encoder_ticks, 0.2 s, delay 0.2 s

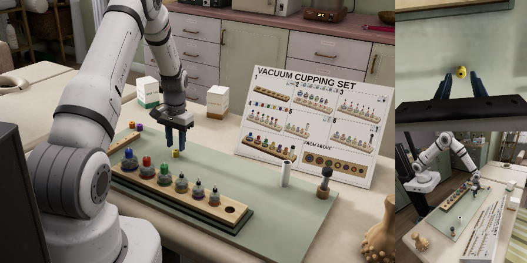R joints 2 49 95 0 36 20, 634 -19 59, 0 0 -100, 36 93 0, 37. Torso joints 518. Base. Camera -394 -309 698, 86 18 -48, 21 -98 1
2070,2610,3128,2046,2455,2271,37,518,0,0,2048

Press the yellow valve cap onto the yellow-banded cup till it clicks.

2069,2635,3124,2046,2434,2271,37,518,0,0,2048
